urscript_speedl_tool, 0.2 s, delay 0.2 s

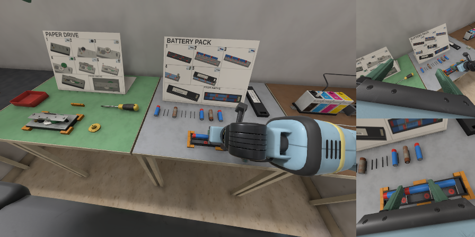R 160 385 259, 7 79 61, 99 0 -11, 64. L -208 -23 212, 36 50 79, 72 38 -57, 110. Base. Camera 430, 0 75 66, 100 0 0

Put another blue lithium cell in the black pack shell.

speedl(in_tool([-0.006, 0.001, 0.008, 0.00, 0.00, 0.00]), a=5) # right
rq_move(71) # right
speedl(in_tool([0.000, 0.000, 0.000, 0.00, 0.00, 0.00]), a=5) # left
rq_move(0) # left
set_base([0.000, 0.000, 0.00])
